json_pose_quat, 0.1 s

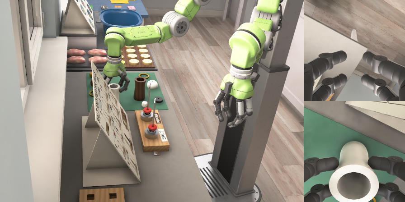R 563 -92 74, 0 0 -100, 97 24 0, 34, tips 18 -26 131, 18 24 131, -18 25 131, -18 -25 131. L 384 502 288, 0 0 -100, -26 97 0, 21, tips 18 18 147, 18 -18 147, -18 -18 146, -18 18 147. Base. Camera 994 1253 887, -36 -78 -51, -92 37 8
{"right": {"position": [0.563, -0.092, 0.074], "rotation": [0.000, -0.616, -0.787, 0.002], "gripper": 0.034, "thumb": [0.018, -0.026, 0.131], "index": [0.018, 0.024, 0.131], "middle": [-0.018, 0.025, 0.131], "ring": [-0.018, -0.025, 0.131]}, "left": {"position": [0.384, 0.502, 0.288], "rotation": [0.002, 0.132, -0.991, -0.001], "gripper": 0.021, "thumb": [0.018, 0.018, 0.147], "index": [0.018, -0.018, 0.147], "middle": [-0.018, -0.018, 0.146], "ring": [-0.018, 0.018, 0.147]}, "base": [0.000, 0.000, 0.000]}

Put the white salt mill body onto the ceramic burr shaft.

{"right": {"position": [0.563, -0.092, 0.075], "gripper": 0.018, "thumb": [0.018, -0.022, 0.129], "index": [0.018, 0.018, 0.127], "middle": [-0.018, 0.017, 0.127], "ring": [-0.018, -0.016, 0.127]}, "left": {"index": [0.018, -0.019, 0.146], "middle": [-0.018, -0.017, 0.146]}}
